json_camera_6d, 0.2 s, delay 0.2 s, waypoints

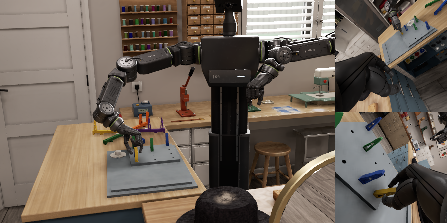R -128 160 1411, 20 98 -5, 98 -19 11, 12, tips 13 22 104, 12 57 105, 5 36 62, -9 34 55, -18 33 49. L 339 -34 1361, 4 97 24, 95 -11 29, 12, tips 13 -22 105, 12 -57 106, 6 -37 62, -9 -33 56, -18 -33 50. Base. Camera 557, -4 -97 -24
{"right": {"position": [-0.128, 0.160, 1.411], "rotation": [-0.100, 0.071, 0.992, 0.975, -0.190, 0.112], "gripper": 0.012, "thumb": [0.013, 0.022, 0.104], "index": [0.012, 0.057, 0.105], "middle": [0.005, 0.036, 0.062], "ring": [-0.009, 0.034, 0.055], "little": [-0.018, 0.033, 0.049]}, "left": {"position": [0.339, -0.034, 1.361], "rotation": [-0.309, -0.219, 0.926, 0.950, -0.109, 0.292], "gripper": 0.012, "thumb": [0.013, -0.022, 0.105], "index": [0.012, -0.057, 0.106], "middle": [0.006, -0.037, 0.062], "ring": [-0.009, -0.033, 0.056], "little": [-0.018, -0.033, 0.050]}, "base": [0.000, 0.000, 0.000]}

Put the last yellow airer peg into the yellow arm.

{"right": {"position": [-0.128, 0.161, 1.410], "rotation": [-0.092, 0.070, 0.993, 0.977, -0.187, 0.104], "gripper": 0.003, "thumb": [0.013, 0.028, 0.105], "index": [0.013, 0.049, 0.106], "middle": [0.005, 0.036, 0.062], "ring": [-0.009, 0.034, 0.054], "little": [-0.017, 0.032, 0.050]}, "left": {"position": [0.339, -0.034, 1.361], "rotation": [-0.310, -0.208, 0.928, 0.950, -0.102, 0.294], "gripper": 0.012, "thumb": [0.013, -0.022, 0.105], "index": [0.012, -0.058, 0.105], "middle": [0.006, -0.037, 0.062], "ring": [-0.009, -0.033, 0.056], "little": [-0.017, -0.033, 0.050]}, "base": [0.000, 0.000, 0.000]}
